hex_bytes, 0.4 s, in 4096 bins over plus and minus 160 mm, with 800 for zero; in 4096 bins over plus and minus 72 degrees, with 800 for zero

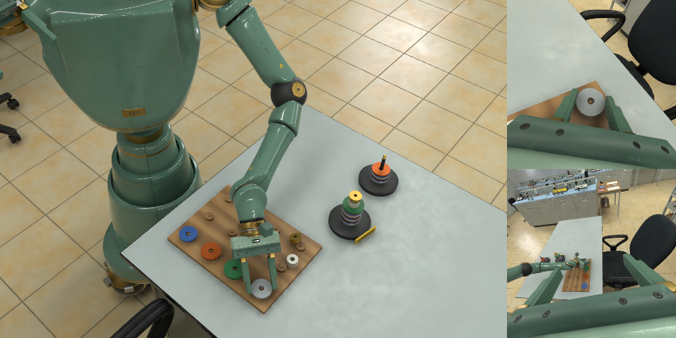R -394 525 738, 74 48 -46, -51 -4 -86, 110. L 18 1074 600, 15 61 -78, -98 -2 -20, 49. Base. Camera 1106, 0 74 67, 100 0 0

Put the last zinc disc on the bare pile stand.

80080080080080080000081A8007EA800800800A58800800800
